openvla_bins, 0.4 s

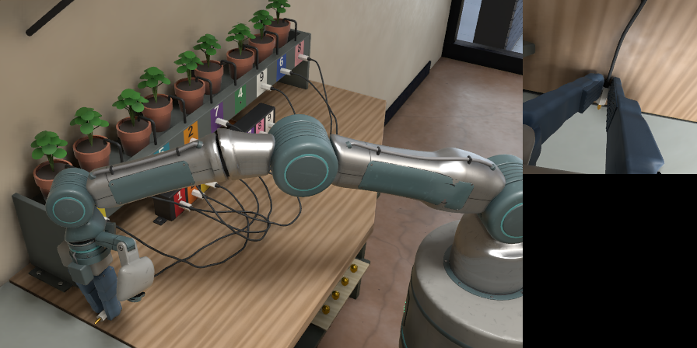R -274 247 1148, 13 84 53, 87 16 -46, 11. Base. Camera 886, 1 -81 -58

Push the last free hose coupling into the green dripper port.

171 128 98 128 134 132 0 128 128 128
